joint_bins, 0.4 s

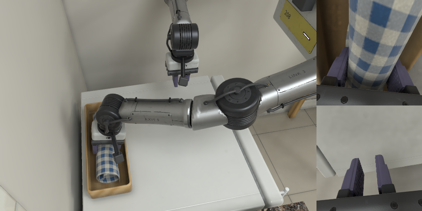R joints 83 10 -89 93 84 -90 -5, 481 50 143, 0 0 -100, 100 -3 0, 22. L joints 76 12 -87 34 76 -66 114, 749 193 34, 24 1 -97, 97 1 24, 57. Torso joints 354. Base. Camera 670 678 786, -12 -63 -77, -98 18 0

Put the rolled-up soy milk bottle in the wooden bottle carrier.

128 128 128 128 128 128 128 61 127 128 128 128 128 129 128 128 128 128 128 128
